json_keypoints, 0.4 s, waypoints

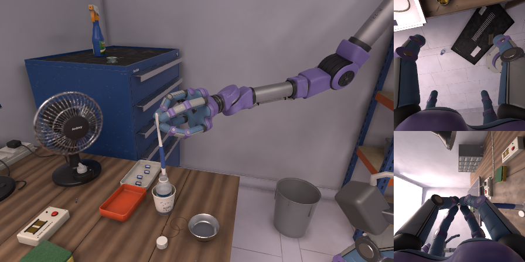R 805 -324 896, 94 34 -1, -24 65 -72, 10, tips 0 -13 179, 12 0 178, -1 16 178, -18 2 179. L 736 258 892, 0 0 -100, 0 -100 0, 195, tips 0 110 179, 110 0 179, 0 -110 179, -110 0 179. Camera 947 247 1132, -35 -84 -41, -93 38 2
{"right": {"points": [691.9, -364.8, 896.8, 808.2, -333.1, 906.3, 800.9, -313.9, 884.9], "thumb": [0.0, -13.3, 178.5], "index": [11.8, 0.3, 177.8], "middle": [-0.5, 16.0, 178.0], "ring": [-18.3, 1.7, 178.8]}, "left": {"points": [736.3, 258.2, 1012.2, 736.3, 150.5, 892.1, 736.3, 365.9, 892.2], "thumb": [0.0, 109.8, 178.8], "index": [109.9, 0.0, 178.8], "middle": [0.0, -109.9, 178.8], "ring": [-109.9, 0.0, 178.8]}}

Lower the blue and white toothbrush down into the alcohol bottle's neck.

{"right": {"points": [692.2, -364.6, 834.5, 807.4, -330.0, 840.8, 802.3, -316.7, 825.9], "thumb": [-3.0, -0.9, 171.8], "index": [1.9, 6.2, 171.9], "middle": [2.6, -1.2, 168.1], "ring": [1.6, -8.1, 166.8]}, "left": {"points": [736.4, 258.2, 1012.2, 736.5, 150.5, 892.2, 736.4, 365.9, 892.2]}}
